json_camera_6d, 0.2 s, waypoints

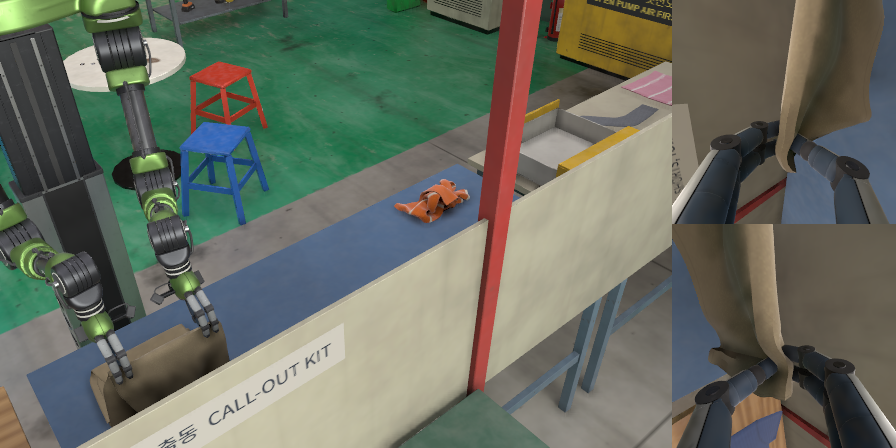R -450 319 1357, 49 86 -11, 36 -32 -88, 0, tips 0 -13 142, 12 4 145, -12 4 145. L -288 238 1454, 49 86 -11, -36 32 88, 0, tips 0 10 142, 12 -7 145, -12 -8 145. Base. Camera 1367, -4 -80 -60
{"right": {"position": [-0.450, 0.319, 1.357], "rotation": [0.791, -0.391, 0.471, 0.363, -0.320, -0.875], "gripper": 0.000, "thumb": [0.000, -0.013, 0.142], "index": [0.012, 0.004, 0.145], "middle": [-0.012, 0.004, 0.145]}, "left": {"position": [-0.288, 0.238, 1.454], "rotation": [-0.793, 0.392, -0.467, -0.360, 0.318, 0.877], "gripper": 0.000, "thumb": [0.000, 0.010, 0.142], "index": [0.012, -0.007, 0.145], "middle": [-0.012, -0.008, 0.145]}, "base": [0.000, 0.000, 0.000]}

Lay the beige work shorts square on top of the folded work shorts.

{"right": {"position": [-0.444, 0.341, 1.352], "rotation": [0.791, -0.391, 0.471, 0.363, -0.320, -0.875], "gripper": 0.000, "thumb": [0.000, 0.013, 0.127], "index": [0.012, -0.017, 0.132], "middle": [-0.012, -0.019, 0.132]}, "left": {"position": [-0.280, 0.260, 1.449], "rotation": [-0.793, 0.391, -0.467, -0.359, 0.320, 0.877], "gripper": 0.000, "thumb": [0.000, -0.015, 0.127], "index": [0.012, 0.017, 0.133], "middle": [-0.012, 0.015, 0.133]}, "base": [0.000, 0.000, 0.000]}
